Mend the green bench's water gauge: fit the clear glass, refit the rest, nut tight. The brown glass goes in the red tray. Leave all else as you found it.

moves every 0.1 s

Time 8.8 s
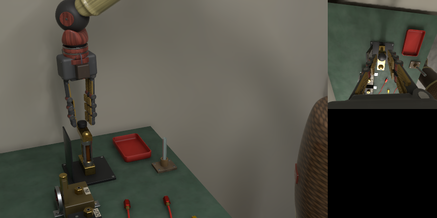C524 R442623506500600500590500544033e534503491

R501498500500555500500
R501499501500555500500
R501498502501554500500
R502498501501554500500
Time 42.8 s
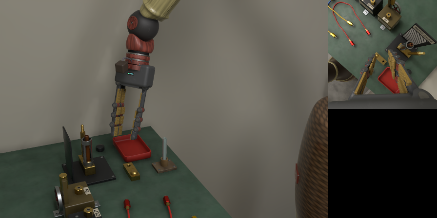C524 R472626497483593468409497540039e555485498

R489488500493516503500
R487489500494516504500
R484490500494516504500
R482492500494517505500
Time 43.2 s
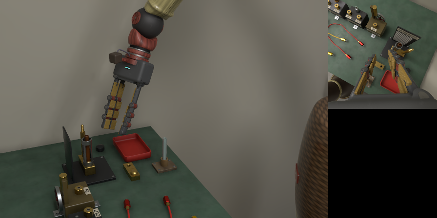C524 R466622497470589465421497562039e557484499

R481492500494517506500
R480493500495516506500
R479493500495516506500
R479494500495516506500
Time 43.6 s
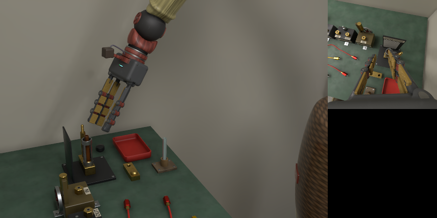C524 R457620497455583468439498579039e557485498

R479494500495516506500
R482494501496514505500
R485496501497512504500
R491503500498508503500
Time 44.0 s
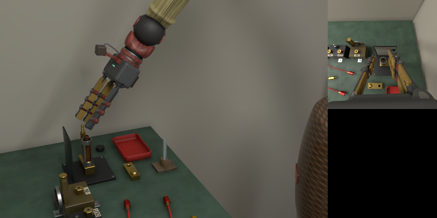C524 R449618497443578474457499590039e557487496

R498509500
R500506501
R501501501
hold
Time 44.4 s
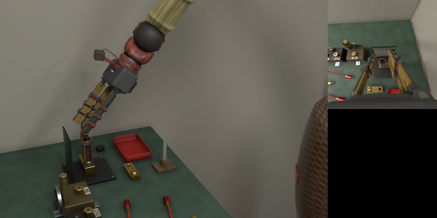C524 R447621497441577475460499592039e556490496

hold
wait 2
R501499500499500500500
R502499499
hold
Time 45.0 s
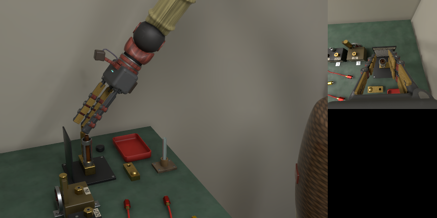C524 R448622497441577474460500592039e556490496

hold
hold
R502507501
R502515501
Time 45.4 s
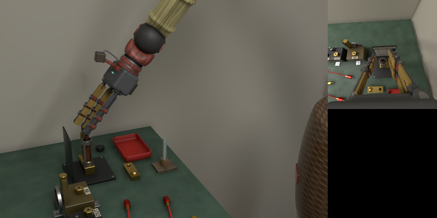C524 R448624496441577474460500592039e556491496

R502521501
R502521501500500501484
R503517500
R503511500
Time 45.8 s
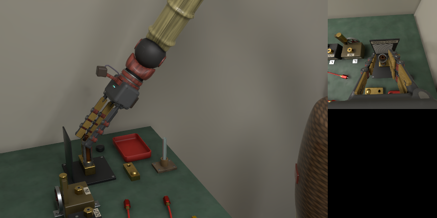C524 R448633497441576474460500591037e553497497

hold
R502501501
Re489498501
hold
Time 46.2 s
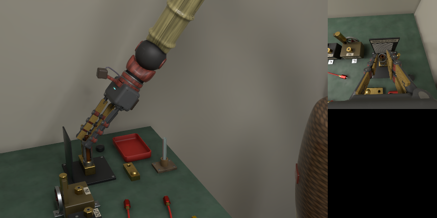C524 R448633497441576474460500591027e553498497

R501499500500501500494
hold
hold
R501489500
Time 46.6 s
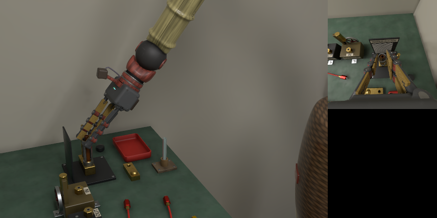C524 R448633497440576475460500592027e552498497

R501479500
R501471500
R502468500
R502467500500499500500
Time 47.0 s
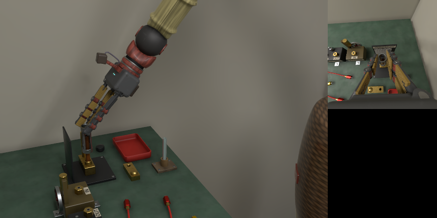C524 R448621496440576475460500592027e556490496

R501467501
R501468500
R503469499
R509476495
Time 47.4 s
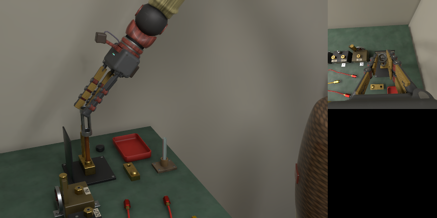C524 R449609496441576474460500592027e561481494

R516484489
R525495481500500500500
R534504475
R538511473
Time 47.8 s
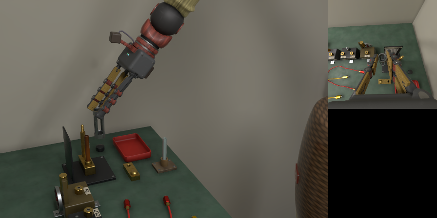C524 R460608487440576475460499592027e569476490

R537517473
R530528479
R520537486e492522496
R510543493
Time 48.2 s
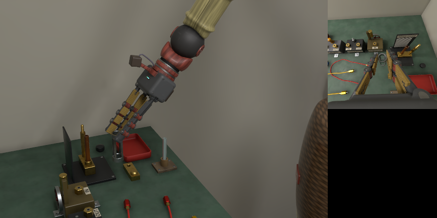C524 R471622479441577474460500592027e572481486

R505546499
R502535501
R503523501
R502508501
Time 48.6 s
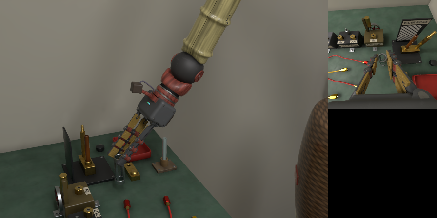C524 R472636479441577474460500592027e567493487

hold
hold
hold
hold
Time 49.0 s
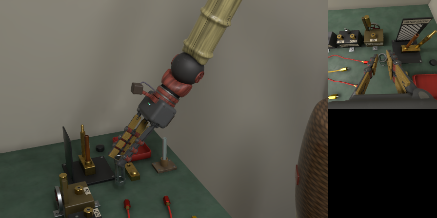C524 R472636479441577474460500592027e567494487

hold
hold
R501498501
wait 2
R501506501
R501512501
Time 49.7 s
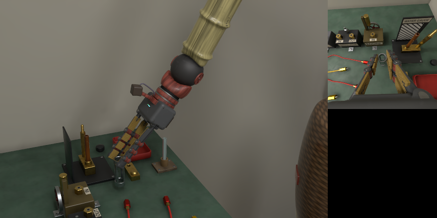C524 R472638479441577474460500592027e566495487

R501513501
R501508501500500500511
R502503501
hold
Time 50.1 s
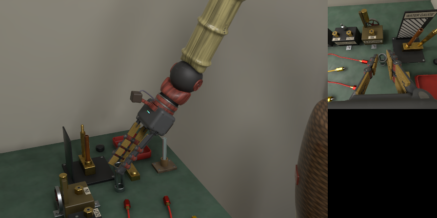C524 R471642479441577474460500592027e564498487

hold
R502499500
hold
hold
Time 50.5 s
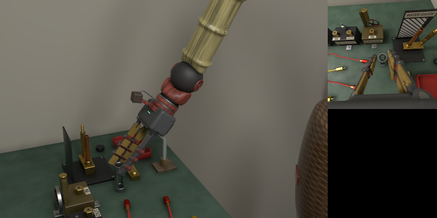C524 R472642479441577474460500592038e564498487

hold
hold
hold
R501490501
R501480501
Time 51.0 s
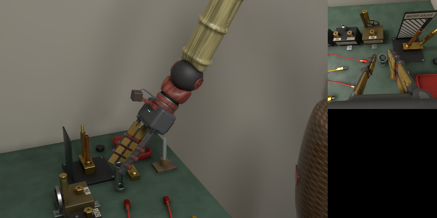C524 R472640479441577474460500591038e565497487

R500468501
R498462503500500500487
R491464508
R483471514
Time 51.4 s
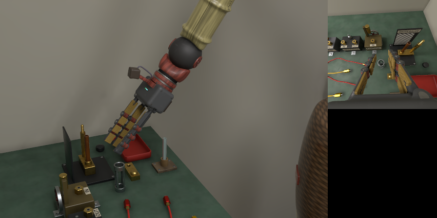C524 R469626481441577475460500592038e569487487

R473479521
R467483526
R466486528
R469487526
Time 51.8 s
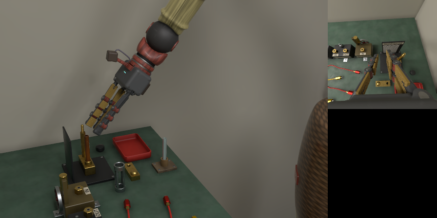C524 R455620492442577474460500591025e561485492

R477490520
R484493514
R493501507
R498507503
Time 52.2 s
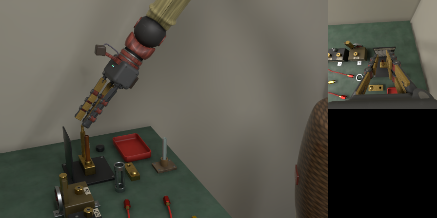C524 R448619497442577474460500591025e557486496

R501506500
hold
hold
hold
R501499501
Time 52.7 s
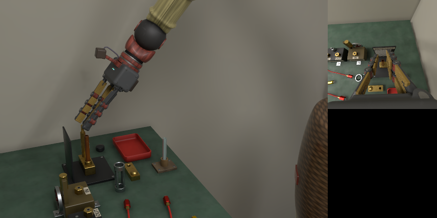C524 R448620497441577474460500592025e556488496

R501499501
R501503501
R502511500
R502519500
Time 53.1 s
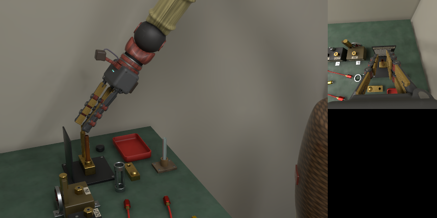C524 R448623497441577474460500592025e555489496

R501522500
R501519501500500501475
R501514501
R502507500
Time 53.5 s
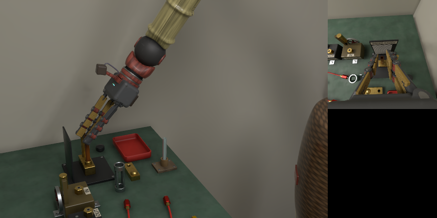C524 R448632497441577474460500591024e552496497

R502501500
R502499500
hold
hold
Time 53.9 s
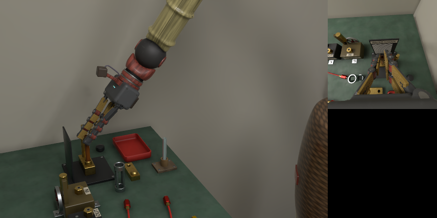C524 R448632497441576474460500592011e552497497

hold
hold
R501491500
R501484500
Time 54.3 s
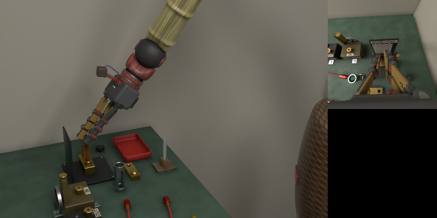C524 R448632497441577474460500592011e552496497

R501475501
R501470501
R504470502500500500500
R505480501501499499500
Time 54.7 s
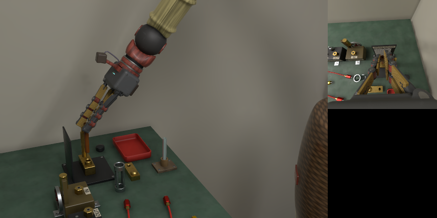C524 R449622497441577475460499592011e556489496

R504489504505496497500
R507497506509493495500
R509500508512491495500
R512501509513490495500
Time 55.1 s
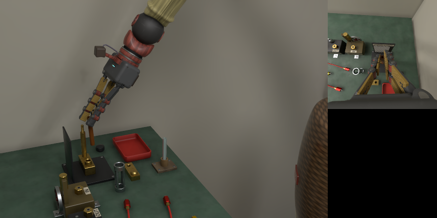C524 R451620499447582479451491587011e556484495

R513501509514489494500
R513502509514489494500
R512502510514490494500
R512502510515490494500
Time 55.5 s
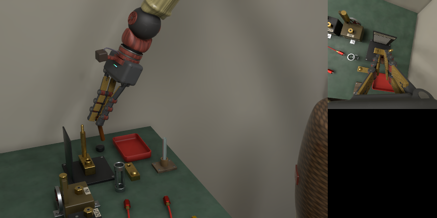C524 R455621503457590489437479575011e555481494

R512501510515490494500
R512502510514490494500
R513502510514490494500
R513501511514490494500
